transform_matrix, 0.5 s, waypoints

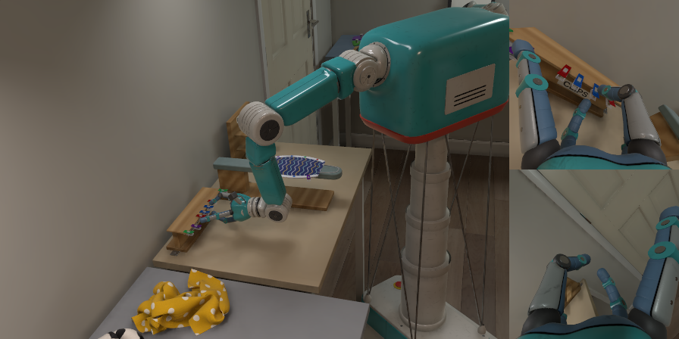R 523 -161 246, 94 34 -9, -9 -3 -100, 18, tips 0 -16 123, 96 0 108, 0 16 123, -92 0 112. L 220 679 94, 77 62 -15, 21 -4 98, 19, tips 0 16 123, 93 0 111, 0 -16 123, -92 0 112. Base. Camera -1120 1215 988, 78 -40 -48, -50 -86 -10
right matrix: 0.337 -0.088 0.937 0.523 -0.941 -0.031 0.336 -0.161 0.000 -0.996 -0.094 0.246; gripper: 0.018; thumb: 0.000 -0.016 0.123; index: 0.096 0.000 0.108; middle: 0.000 0.016 0.123; ring: -0.092 0.000 0.112
left matrix: -0.604 0.214 0.768 0.220 0.780 -0.036 0.624 0.679 0.162 0.976 -0.145 0.094; gripper: 0.019; thumb: 0.000 0.016 0.123; index: 0.093 0.000 0.111; middle: 0.000 -0.016 0.123; ring: -0.092 0.000 0.112
base: 0.000 0.000 0.000

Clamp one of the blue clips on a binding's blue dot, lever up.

right matrix: 0.337 -0.088 0.937 0.523 -0.941 -0.031 0.336 -0.161 -0.001 -0.996 -0.094 0.246; gripper: 0.019; ring: -0.096 0.000 0.108
left matrix: -0.604 0.215 0.767 0.223 0.780 -0.036 0.624 0.681 0.162 0.976 -0.146 0.093; gripper: 0.003; thumb: 0.000 0.009 0.123; index: 0.096 0.000 0.108; middle: 0.000 -0.007 0.123; ring: -0.096 0.000 0.108
